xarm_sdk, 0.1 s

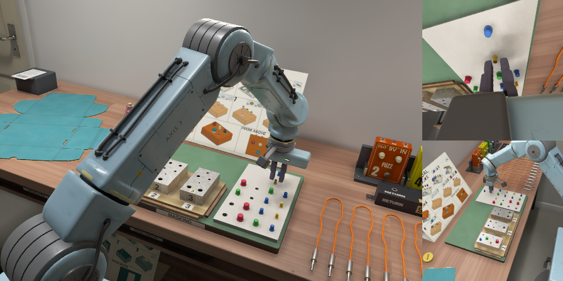R 615 -199 917, 1 1 -100, 0 -100 -1, 13. Base. Camera -200 -325 1441, 82 32 -47, 39 -92 6
arm.set_servo_cartesian([615.3, -199.1, 916.8, -179.5, -0.3, -0.2])
arm.set_gripper_position(153)
base.move(0.0, 0.0, 0.0)

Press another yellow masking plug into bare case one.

arm.set_servo_cartesian([615.6, -199.0, 907.2, -179.6, -0.3, -0.2])
